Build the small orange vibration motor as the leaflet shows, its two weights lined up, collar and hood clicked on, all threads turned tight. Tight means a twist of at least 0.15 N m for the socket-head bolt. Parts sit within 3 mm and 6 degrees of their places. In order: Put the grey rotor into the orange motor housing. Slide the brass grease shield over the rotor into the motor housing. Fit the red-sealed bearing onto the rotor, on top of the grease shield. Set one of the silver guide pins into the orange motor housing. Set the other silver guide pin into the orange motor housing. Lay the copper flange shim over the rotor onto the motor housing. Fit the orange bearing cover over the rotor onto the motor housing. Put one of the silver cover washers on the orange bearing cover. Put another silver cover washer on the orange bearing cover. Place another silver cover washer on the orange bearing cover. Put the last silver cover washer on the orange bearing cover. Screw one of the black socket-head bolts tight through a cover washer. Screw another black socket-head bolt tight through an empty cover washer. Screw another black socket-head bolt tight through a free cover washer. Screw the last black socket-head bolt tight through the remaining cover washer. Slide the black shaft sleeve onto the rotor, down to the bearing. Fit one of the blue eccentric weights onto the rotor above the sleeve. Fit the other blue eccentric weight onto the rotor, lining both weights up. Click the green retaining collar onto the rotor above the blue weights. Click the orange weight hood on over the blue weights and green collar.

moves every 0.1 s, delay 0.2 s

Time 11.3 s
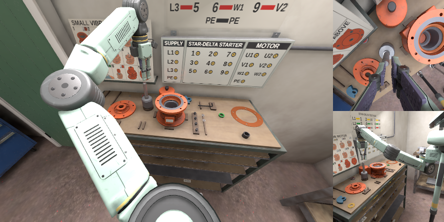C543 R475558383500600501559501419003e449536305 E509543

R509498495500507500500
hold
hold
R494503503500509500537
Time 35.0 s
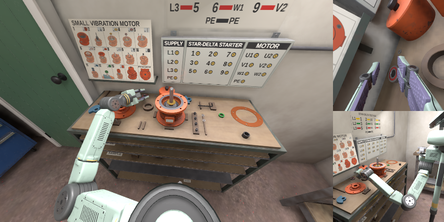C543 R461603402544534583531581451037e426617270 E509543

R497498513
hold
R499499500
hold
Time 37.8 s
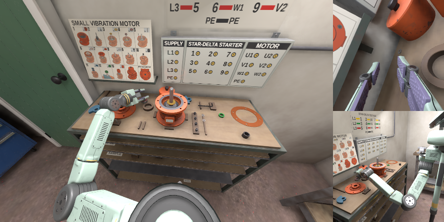C543 R462602400543534583531581451037e426618267 E509543

R500496499498510530500
R500496498497513535500
R500496498496515537500
R499495498495518537500
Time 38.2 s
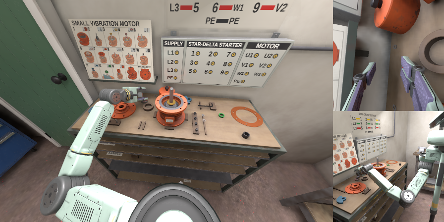C543 R462601399536553577489584447060e421602271 E509543

R500496497494520536500
R501498495493522535500
R500501495491523533500
R500503496489525531500
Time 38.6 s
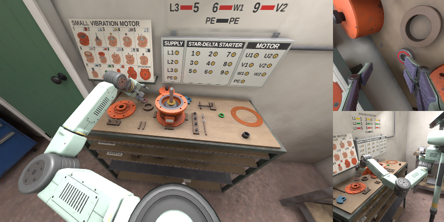C543 R462599398521576562433557452065e420581279 E509543

R500506496488526530500
R500507497488526528500
R500510499489521521500
R499512502492515513500
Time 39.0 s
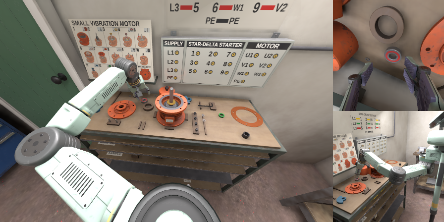C543 R462601396503591542403513479065e426566289 E509543

R499509502496507506500
hold
hold
hold
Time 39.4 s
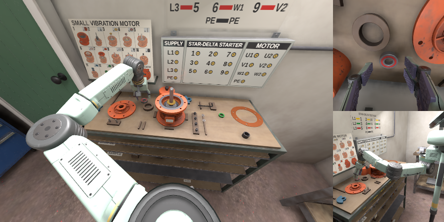C543 R461605397497594534400500492065e429564294 E509543

R499506503500500500492
R499512506
R500513506
R500510504
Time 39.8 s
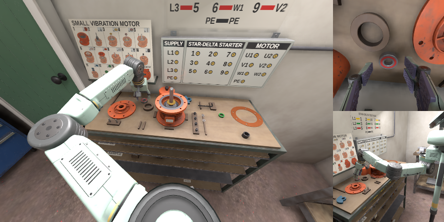C543 R461607398497594534400500492059e429565295 E509543

R500508503
R500508503
R500506502
hold
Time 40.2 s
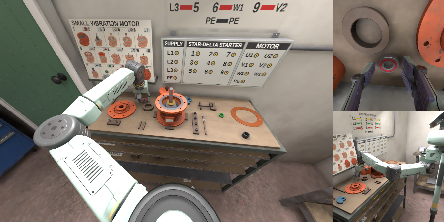C543 R461611400497594534400500492057e429567296 E509543

hold
R500499500500500500470
hold
hold
hold
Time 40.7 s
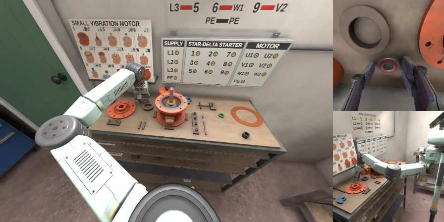C543 R461612400497594534400500492053e429567296 E509543

hold
hold
hold
hold
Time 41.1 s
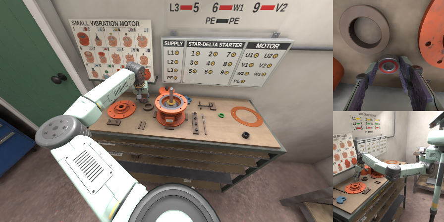C543 R461612400497594534400500492046e429567296 E509543

hold
hold
R500494500
R501487499
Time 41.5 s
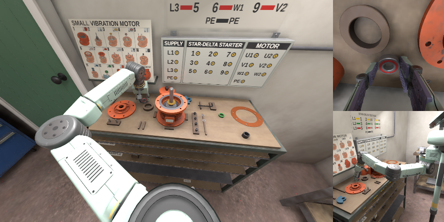C543 R461612400497594534400500492045e429567296 E509543

R503478497
R506471495
R510462492
R513455490e505480500
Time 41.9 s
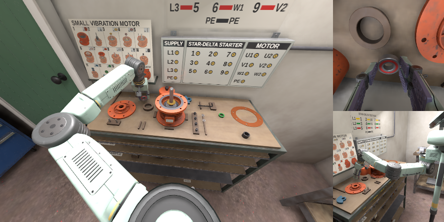C543 R462603398497594534400500492045e430563295 E509543

R513451490
R513451490
R513452490
R514453489
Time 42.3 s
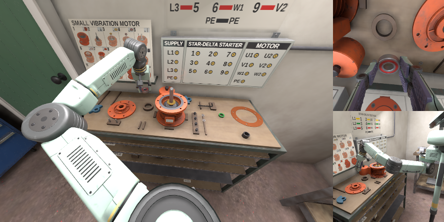C543 R468583394497594534400500492045e433553296 E509543

R518457485
R524461481
R530470476
R535479472
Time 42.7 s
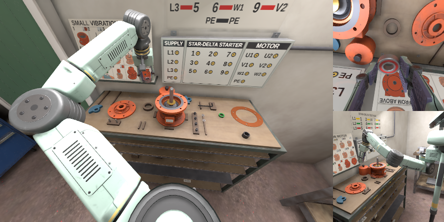C543 R476564388497594534400500492045e437542295 E509543

R538490469
R539497469
R540499469
R539501469
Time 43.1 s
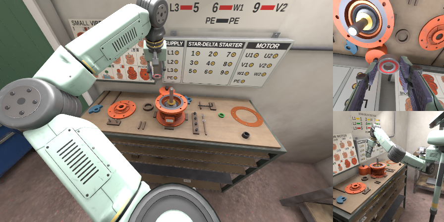C543 R492558375497594535400499492045e439537293 E509543

R530508476
R519513485
R509510493
R502504498
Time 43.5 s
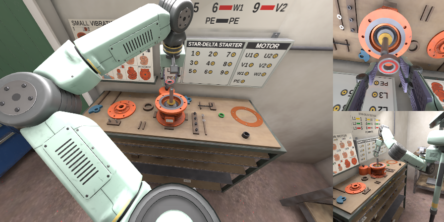C543 R505561365497594535400499492045e440534293 E509543

hold
hold
R500501501
R501503501
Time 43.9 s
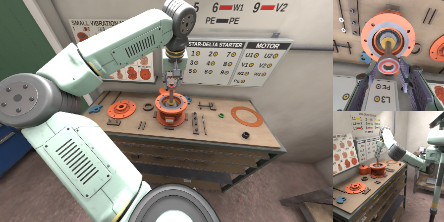C543 R506562365497594534400500492045e440535293 E509543

R501507501
R500510500
R500515500
R500519500
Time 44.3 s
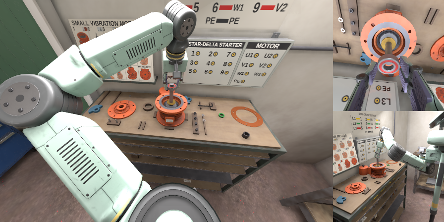C543 R506565365497594534400500492045e439536293 E509543

R500522500
R500523501
R500519501
hold
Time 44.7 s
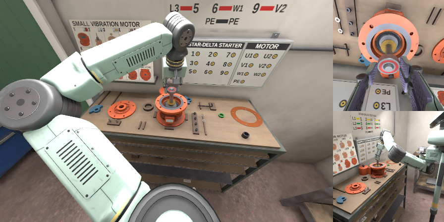C543 R506570365497593536400500492045e438539294 E509543

hold
hold
R500519501
R500527501
R500532501
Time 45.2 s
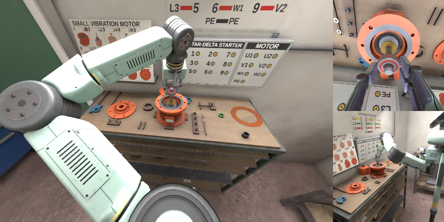C543 R506571365497593536400500492045e437539294 E509543

R500532501
R500530501
R499527501
R499524501
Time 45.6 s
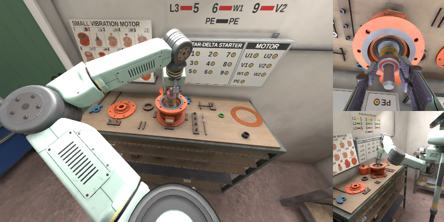C543 R506580366497593536400500492045e436543294 E509543

R500520501
R500515501
hold
hold
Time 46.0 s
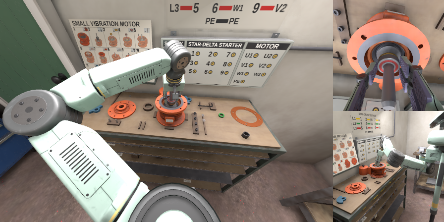C543 R506584366497593536400500492045e435545294 E509543

R500506500
R500502500498500500510
R500500500
hold
hold
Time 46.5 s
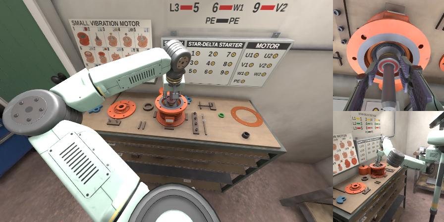C543 R506584365497594535400500492045e435544294 E509543

hold
hold
hold
hold
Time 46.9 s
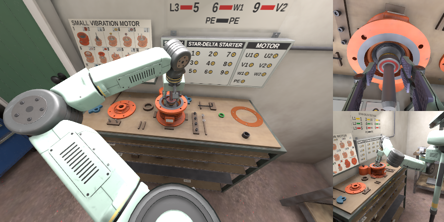C543 R506584365497594534400500492056e435544294 E509543

R499498502490500500500
R499494503481500499500
R501493503477500498500
R501493502478500499472
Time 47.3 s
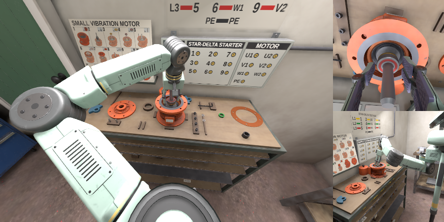C543 R506583366498598521400500492056e438544298 E509543

R500495501487500500500
R500498500496500500500
hold
R500501500500500500500
